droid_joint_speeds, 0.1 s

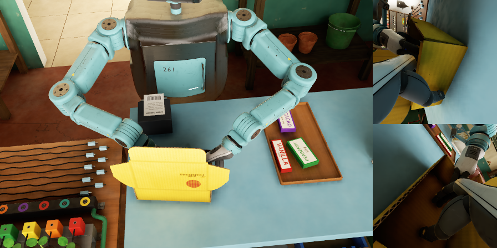R joints 86 32 -77 87 91 -57 -36, 566 -62 878, 15 0 -99, 12 99 2, 60, tips 14 9 124, 21 84 125, 4 84 125. L joints 85 35 -80 90 85 -41 -60, 613 64 883, 56 -9 -82, 13 99 -2, 5, tips 15 -35 124, 21 -56 125, 4 -56 124. Torso joints 226. Base. Camera 1199 -13 1796, -68 2 -73, 7 100 -4

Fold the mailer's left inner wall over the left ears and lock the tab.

[0.00, 0.00, 0.00, 0.00, 0.00, 0.00, 0.00, 0.31, 0.000, 0.000, 0.000, 0.000, 0.000, 0.000, 0.000, 0.000, 0.000, -0.16, 0.12, -0.06, 0.28, -0.73, 0.35, 0.38, 1.00, 0.000, 0.000, 0.000, 0.000, 0.000, 0.000, 0.000, 0.000, 0.000, 0.000, 0.000, 0.000, 0.00]
